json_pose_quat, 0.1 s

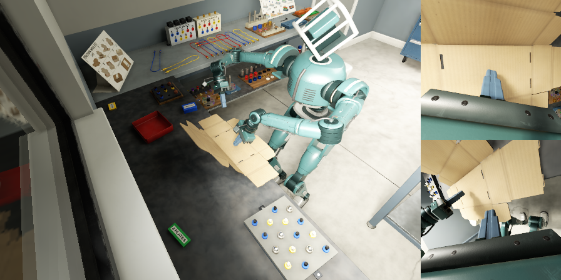R 452 -213 1006, 20 61 -76, -4 -77 -63, 0. L 523 6 936, 35 -29 -89, -25 -95 21, 0. Base. Camera 1010 684 1831, -31 -62 -72, -86 51 -6
{"right": {"position": [0.452, -0.213, 1.006], "rotation": [0.332, -0.937, 0.051, -0.090], "gripper": 0.000}, "left": {"position": [0.523, 0.006, 0.936], "rotation": [0.127, 0.967, -0.103, 0.196], "gripper": 0.000}, "base": [0.000, 0.000, 0.000]}

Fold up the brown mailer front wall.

{"right": {"position": [0.407, -0.185, 0.991], "rotation": [0.308, -0.945, 0.040, -0.104]}, "left": {"position": [0.532, 0.021, 0.931], "rotation": [0.125, 0.982, -0.021, 0.140], "gripper": 0.001}}
